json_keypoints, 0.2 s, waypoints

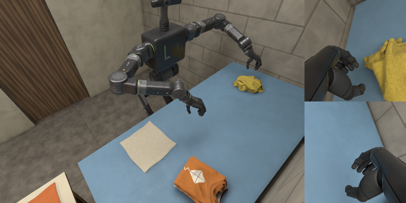R 459 -180 972, 0 0 -100, 58 82 0, 39, tips 15 20 124, 21 74 126, 4 74 125, -13 75 122, -27 76 109. L 419 543 920, 0 0 -100, -84 -54 0, 40, tips 15 -20 124, 21 -74 125, 4 -74 125, -12 -74 122, -28 -76 109. Base. Camera 873 -732 1712, -61 39 -69, 61 79 -9
{"right": {"points": [459.5, -179.5, 1092.3, 441.9, -204.0, 972.5, 476.1, -155.4, 972.2], "thumb": [15.1, 19.6, 124.3], "index": [21.1, 74.1, 125.6], "middle": [3.9, 73.9, 125.0], "ring": [-12.9, 74.9, 121.5], "little": [-27.5, 76.2, 108.8]}, "left": {"points": [418.4, 543.2, 1040.4, 393.8, 526.4, 920.4, 444.0, 559.0, 920.4], "thumb": [15.3, -19.5, 124.4], "index": [21.0, -74.3, 125.4], "middle": [4.5, -74.5, 125.5], "ring": [-12.3, -74.4, 121.6], "little": [-27.8, -76.3, 109.1]}, "base": [0.0, 0.0, 0.000]}

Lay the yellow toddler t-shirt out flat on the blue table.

{"right": {"points": [459.6, -179.6, 1092.3, 441.9, -204.0, 972.5, 476.1, -155.4, 972.2], "thumb": [15.0, 18.9, 124.4], "index": [20.9, 74.7, 125.5], "little": [-27.4, 76.2, 108.7]}, "left": {"points": [441.7, 555.8, 1035.4, 422.0, 533.8, 915.2, 462.2, 578.8, 915.6], "thumb": [15.0, -18.3, 124.2], "index": [21.1, -74.5, 125.9], "ring": [-13.0, -74.8, 122.3], "little": [-28.0, -76.0, 109.4]}, "base": [0.1, 0.4, 0.000]}
